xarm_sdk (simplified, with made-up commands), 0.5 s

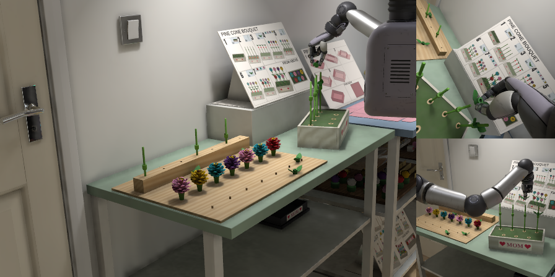R 358 -588 1027, 0 1 -100, 100 -3 0, 0, tips 13 32 104, 13 50 105, 6 37 53, -8 36 47. Base. Camera -15 1337 1311, 37 -89 -27, -93 -38 -5
arm.set_servo_cartesian([357.6, -588.2, 1026.8, -179.8, -0.6, 88.6])
arm.set_gripper_position(0)
arm.move_thumb(12.7, 31.6, 104.0)
arm.move_index(13.1, 50.4, 104.8)
arm.move_middle(5.8, 37.5, 53.2)
arm.move_ring(-8.3, 35.7, 47.1)
base.move(0.0, 0.0, 0.0)

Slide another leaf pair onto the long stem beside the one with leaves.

arm.set_servo_cartesian([356.7, -592.8, 1010.3, -179.7, -0.1, 88.4])
arm.move_thumb(13.3, 38.5, 101.8)
arm.move_index(14.0, 43.6, 102.6)
arm.move_middle(5.8, 37.0, 53.4)
arm.move_ring(-8.2, 35.2, 47.5)
base.move(0.0, -0.1, 0.0)
